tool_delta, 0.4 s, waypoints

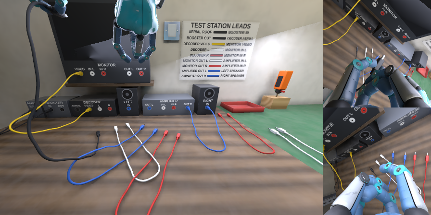R -70 -23 308, -26 76 60, 30 65 -70, 0, tips 0 17 97, 15 0 123, 0 -16 71, -15 0 123. L -213 -113 266, 3 76 65, 3 -65 76, 0, tips 0 -17 97, 10 0 122, 0 16 70, -10 0 122. Base. Head 0 20. Camera 1060, 0 35 94, 100 0 0

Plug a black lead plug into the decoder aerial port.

R500500500t500507488i500500500m500499508r500500500 L469548419500485518500t500494488i483500490m500501508r518500489 B500500500
